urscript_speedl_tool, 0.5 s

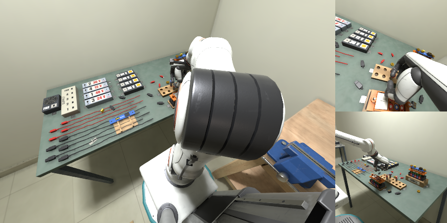R 41 477 573, -15 98 -10, -27 6 96, 4, tips 25 48 154, 25 86 157, 9 62 104, -14 57 91, -30 55 84. Base. Camera 589, 0 80 60, 100 0 0

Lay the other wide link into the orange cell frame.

speedl(in_tool([0.030, 0.213, 0.005, -0.05, -0.32, 0.51]), a=5)
rq_move(248)
set_thumb([0.000, 0.000, 0.000])
set_index([0.000, 0.000, 0.000])
set_middle([0.001, 0.000, 0.002])
set_ring([0.000, 0.000, 0.002])
set_little([0.000, 0.000, 0.002])
set_base([0.000, 0.000, 0.000])
